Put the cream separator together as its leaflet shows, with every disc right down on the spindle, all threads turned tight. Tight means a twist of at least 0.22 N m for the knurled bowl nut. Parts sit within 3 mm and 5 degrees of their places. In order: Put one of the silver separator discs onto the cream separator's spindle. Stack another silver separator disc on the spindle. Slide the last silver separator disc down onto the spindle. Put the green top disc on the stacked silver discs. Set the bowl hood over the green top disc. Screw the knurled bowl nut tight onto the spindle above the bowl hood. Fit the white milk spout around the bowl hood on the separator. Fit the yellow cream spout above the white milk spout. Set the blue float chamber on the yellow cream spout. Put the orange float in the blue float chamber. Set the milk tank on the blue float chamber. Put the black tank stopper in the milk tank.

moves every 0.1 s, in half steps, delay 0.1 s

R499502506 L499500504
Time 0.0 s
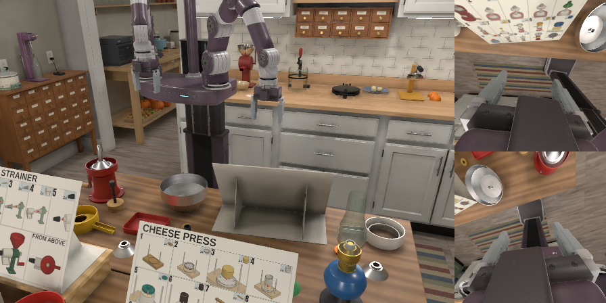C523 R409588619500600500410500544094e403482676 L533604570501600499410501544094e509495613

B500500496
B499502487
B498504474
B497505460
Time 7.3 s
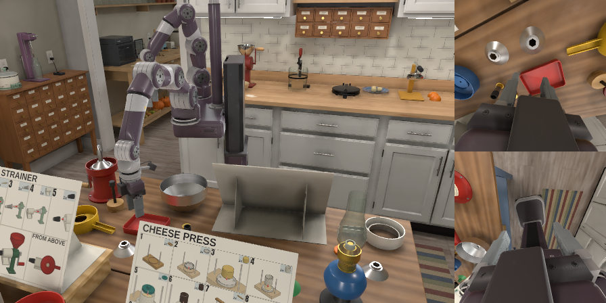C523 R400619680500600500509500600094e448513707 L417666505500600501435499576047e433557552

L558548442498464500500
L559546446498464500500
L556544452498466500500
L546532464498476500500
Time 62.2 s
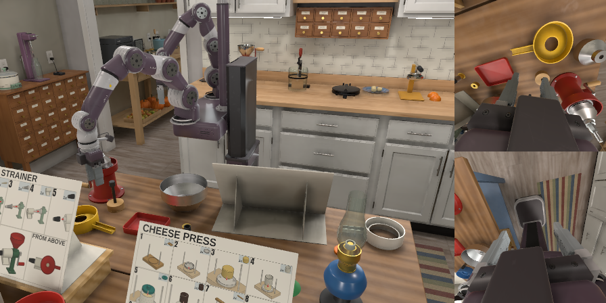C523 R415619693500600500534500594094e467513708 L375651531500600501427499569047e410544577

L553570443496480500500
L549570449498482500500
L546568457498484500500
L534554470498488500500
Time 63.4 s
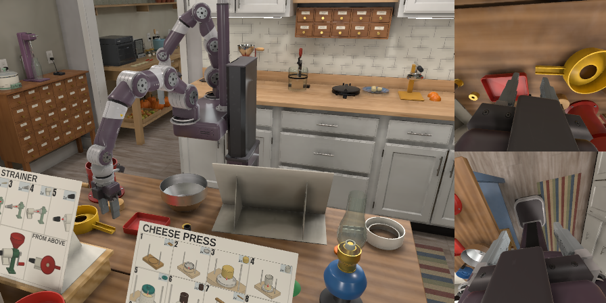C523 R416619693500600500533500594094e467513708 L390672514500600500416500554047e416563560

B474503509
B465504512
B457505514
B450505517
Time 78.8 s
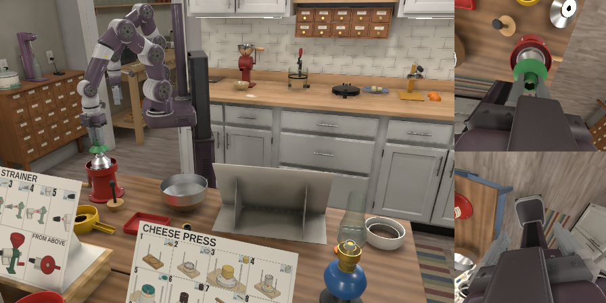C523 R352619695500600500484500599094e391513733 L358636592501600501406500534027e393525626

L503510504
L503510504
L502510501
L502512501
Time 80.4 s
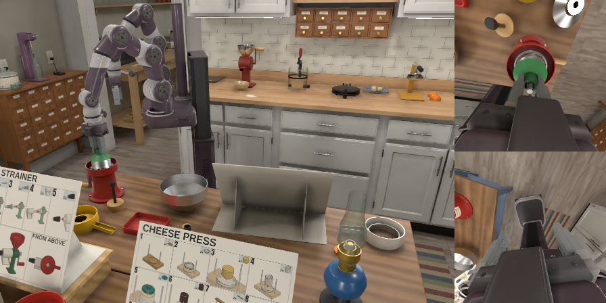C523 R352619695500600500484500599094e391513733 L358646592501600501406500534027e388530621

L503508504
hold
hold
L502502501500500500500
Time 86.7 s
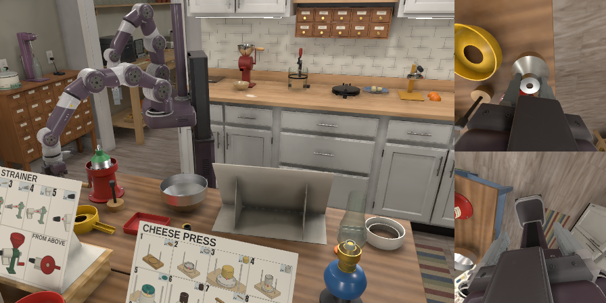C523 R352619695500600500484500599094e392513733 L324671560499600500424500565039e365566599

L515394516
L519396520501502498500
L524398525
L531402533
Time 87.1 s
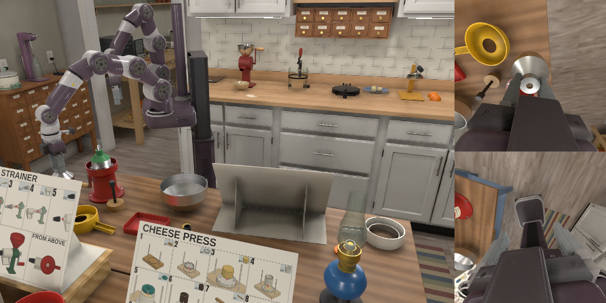C523 R352619695500600500484500599094e391513733 L327649563499600500425500566039e371550605

L537406538501502498500
L544408543
L549414550501502498500
L555424556501502498500
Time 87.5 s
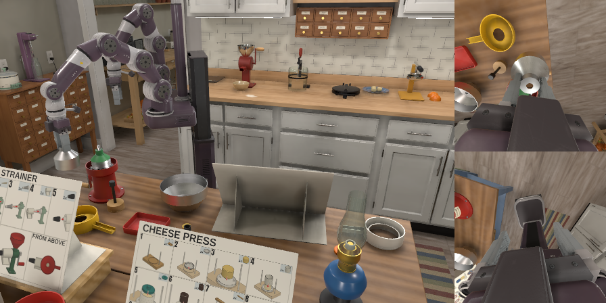C523 R352619695500600500484500599094e391513733 L334629570499600499426500567039e380534614

L562432561502504496500
L566446565
L569462569503504499500
L563486564503504499500
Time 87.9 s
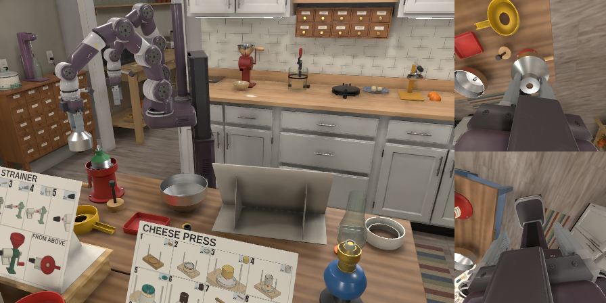C523 R352619695500600500484500599094e391513733 L347615582500600499427500568039e393522626

L551512551
L530540530
L514560513501502498500
L504564506
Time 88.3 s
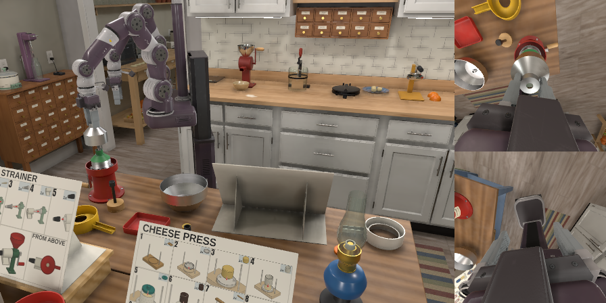C523 R352619695500600500484500599094e391513733 L357617592500600500428500570039e400519633

L502556505
L505542504
L506528505
L504516506
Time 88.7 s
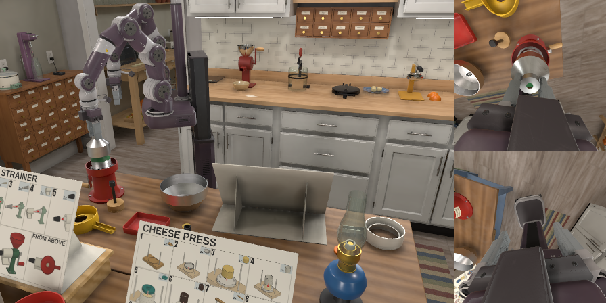C523 R352619695500600500484500599094e391513733 L357629592501600501429500570039e396523629

hold
hold
hold
hold
L503502504
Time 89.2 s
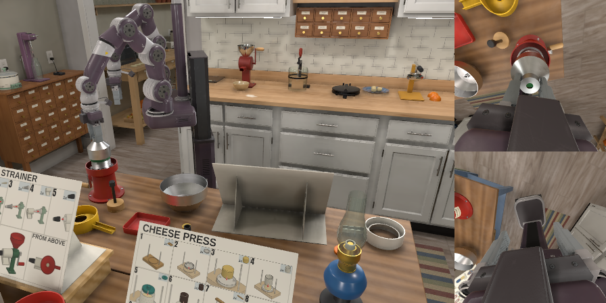C523 R352619695500600500484500599094e391513733 L357631592501600500429500570039e395524628

L504508502
L502510501
L501510503
L503510504
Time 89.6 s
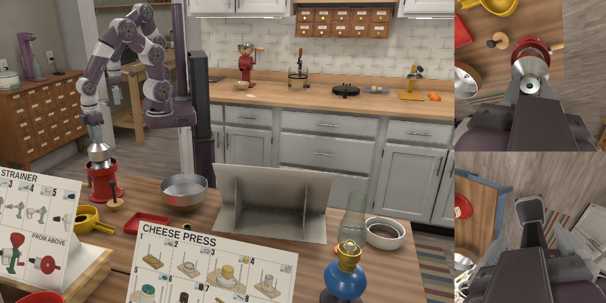C523 R352619695500600500484500599094e391513733 L357634592501600501429500570039e394524627

L503510504
L503510504
L503510504
L503510504
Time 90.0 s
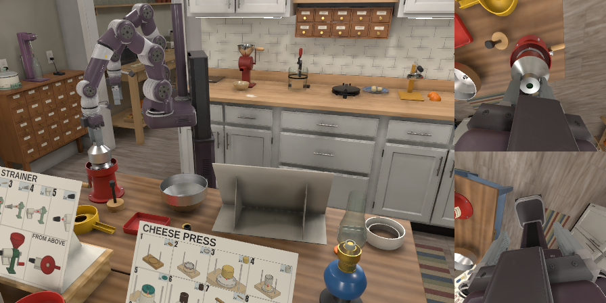C523 R352619695500600500484500599094e391513733 L357636592501600501429500570039e393525626

L503510504
L503510504
L501510503
L501510503
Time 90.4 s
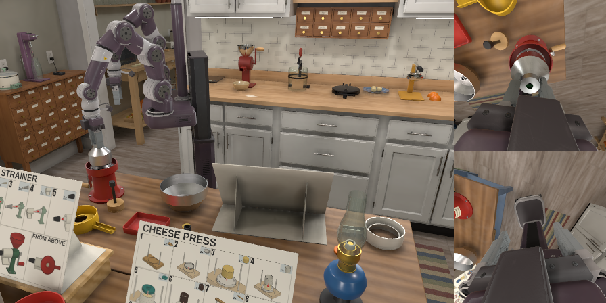C523 R352619695500600500484500599094e391513733 L357638592501600501429500570039e392526625

L502510505
L502510505
L503510504
L504510502500500500500
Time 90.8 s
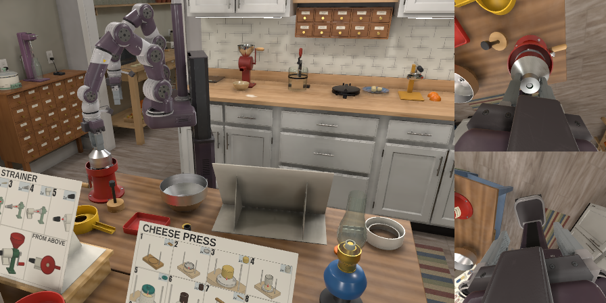C523 R352619695500600500484500599094e391513733 L357641592501600501429500570039e390528624

L503510504
L503510504
L503510504
L503510504
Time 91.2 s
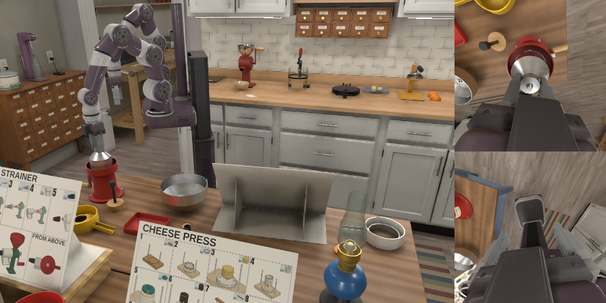C523 R352619695500600500484500599094e391513733 L357643592501600501429500570039e389529623

L501510503
L503508504
hold
hold
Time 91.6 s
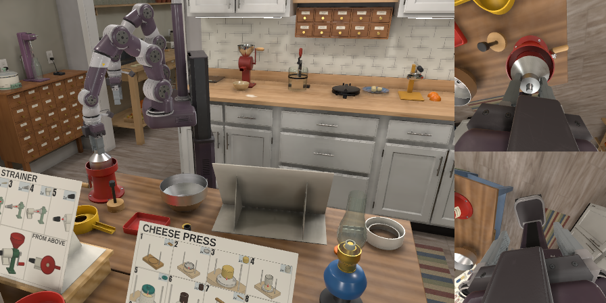C523 R352619695500600500484500599094e391513733 L357645592501600501429500570039e388530622

L501500503
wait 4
L503500504
hold
hold
hold
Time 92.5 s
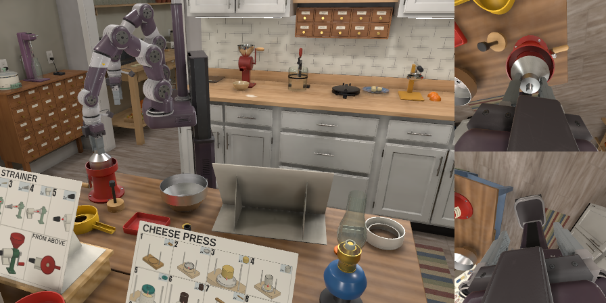C523 R352619695500600500484500599094e391513733 L357645592501600501429500570039e388530622

L503500504500500500520
hold
hold
hold
L503492504
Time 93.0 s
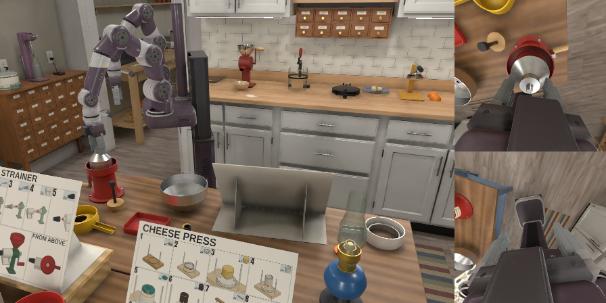C523 R352619695500600500484500599094e391513733 L357645592501600501429500570059e388530622

L503474504
L502454501
L500440496500498500500
L499442479500492500500
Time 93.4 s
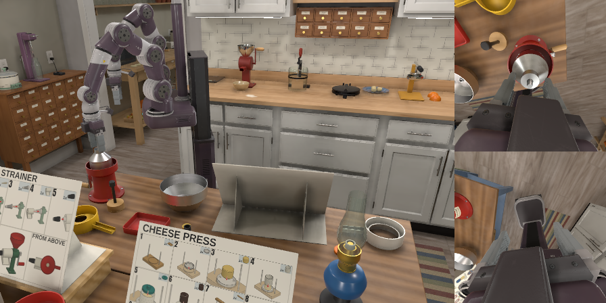C523 R352619695500600500484500599094e391513733 L357639591501600501429500570059e391527624

L498462450500480500500
L501488425500470500493
L510510411500466500500
L520522408498462499500
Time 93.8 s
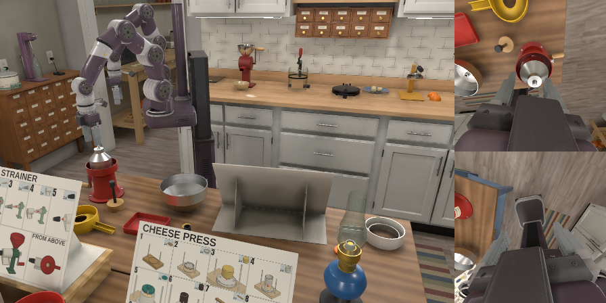C523 R352619695500600500484500599094e391513733 L357631579500600501418499558052e392527618

L530530410498462499500
L540534417497462501500
L547538421497460501500
L554540426496462498500
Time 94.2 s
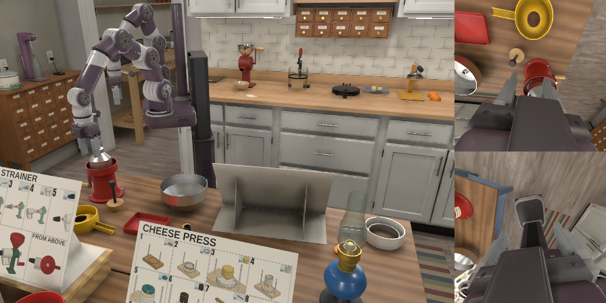C523 R352619695500600500484500599094e391513733 L363638559500600502405499532052e393535605

L562542432496462498500
L569544436497460501500
L573546440497460501500
L579546447498462499500
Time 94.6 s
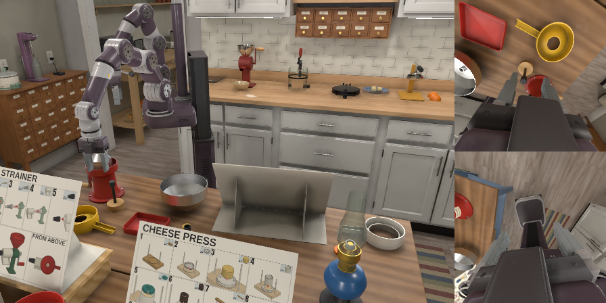C523 R352619695500600500484500599094e391513733 L376646544500600501400499504052e398544594

L583546453498462499500
L584546459496462498500
L588546465496462498500
L592546471498462499500
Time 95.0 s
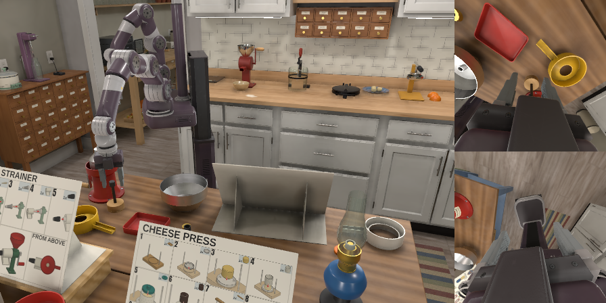C523 R352619695500600500484500599094e391513733 L391655534500600501402500479052e404550587

L594546476498462499500
L595548482498462499500
L599548488498462499500
L599546492498462499500
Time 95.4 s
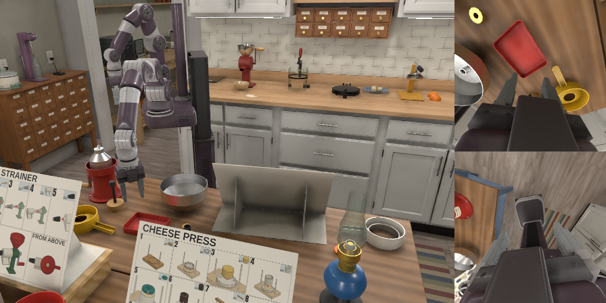C523 R352619695500600500484500599094e391513733 L410665527499600501412500452052e415559581

L599546497498462499500
L601546502498460499500
L601544507498460499500
L598542508499462497500
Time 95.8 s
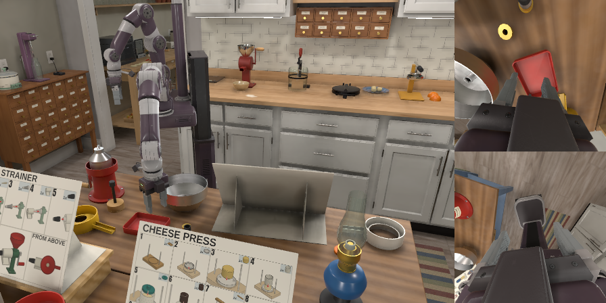C523 R352619695500600500484500599094e391513733 L434676526499600501432500427052e431570577

L598540509499464497500
L587534509498468499500
L565524507498476499500
L539514506499486497500
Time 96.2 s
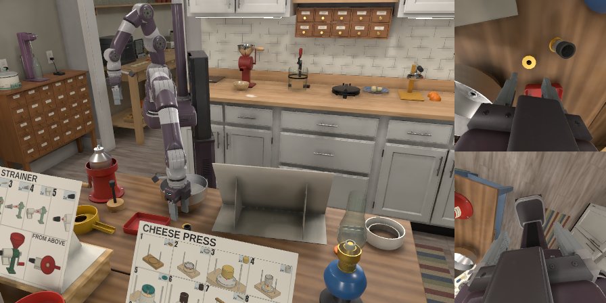C523 R352619695500600500484500599094e391513733 L453683526499600500453500412052e441578577

L517508506499494497500
hold
hold
hold
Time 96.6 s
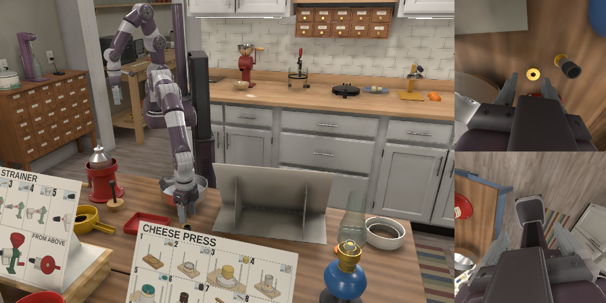C523 R352619695500600500484500599094e391513733 L457685526500600500457500410052e442579577

L500508500500490500500
L497516496500480500500
L495526497499478502500
L495534497499480502500
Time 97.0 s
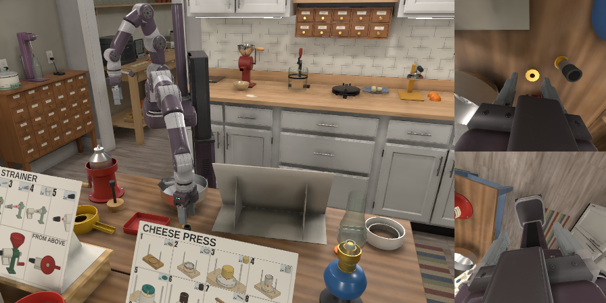C523 R352619695500600500484500599094e391513733 L456686526500600500463501407052e442581577

L497534501498486499500
L500530504
L500522504
L500516504
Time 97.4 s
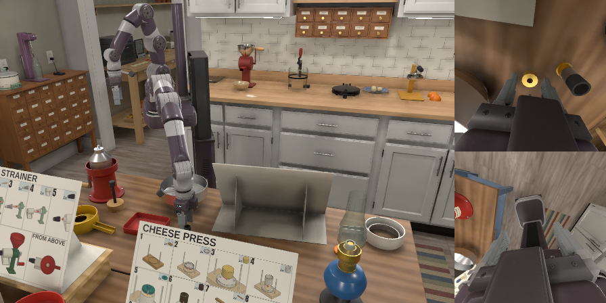C523 R352619695500600500484500599094e391513733 L456693525500600500473500404052e442588576

hold
hold
hold
L502500505500500500460
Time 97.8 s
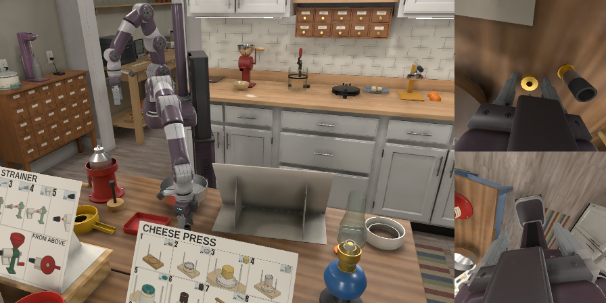C523 R352619695500600500484500599094e391513733 L455696525500600500473500404052e442590576

L502500505500500500460
L502498505499500502466
L500498504
hold
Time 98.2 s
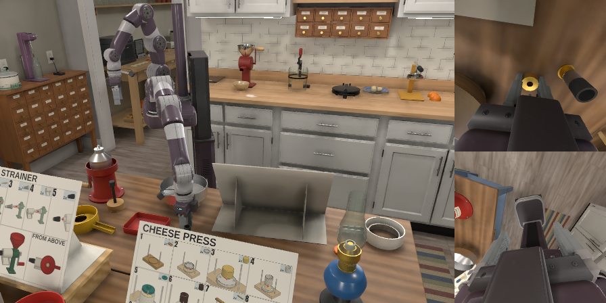C523 R352619695500600500484500599094e391513733 L456696525500600500473500404032e442590576

hold
hold
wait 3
L500480504
L500460504
